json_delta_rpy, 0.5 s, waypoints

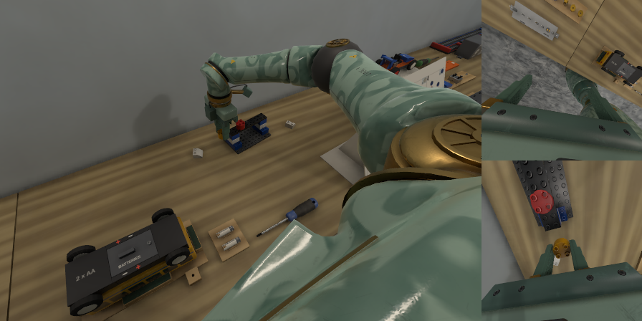R 535 -396 97, 0 1 -100, -99 16 0, 30. L 371 374 427, 0 0 -100, 0 -100 0, 110. Base. Head -45 50. Camera 110 -55 601, 45 -45 -77, -71 -71 0

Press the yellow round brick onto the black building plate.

{"right": {"position": {"x": -3.2, "y": -93.7, "z": 63.2}, "rotation": {"roll": -0.2, "pitch": 0.4, "yaw": 1.6}, "grip": 0.19}, "left": {"position": {"x": -0.2, "y": 0.2, "z": 0.2}}}
